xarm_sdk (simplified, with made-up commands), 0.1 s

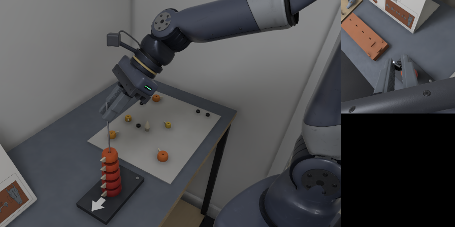R 400 311 277, 8 65 -76, 99 -14 -1, 14. Base. Camera -69 516 661, 62 -51 -60, -58 -81 8
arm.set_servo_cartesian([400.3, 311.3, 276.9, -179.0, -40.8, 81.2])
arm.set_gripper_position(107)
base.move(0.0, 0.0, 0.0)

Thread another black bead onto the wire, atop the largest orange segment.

arm.set_servo_cartesian([399.8, 311.6, 236.4, -179.0, -40.8, 81.1])
arm.set_gripper_position(0)
base.move(0.0, 0.1, 0.0)
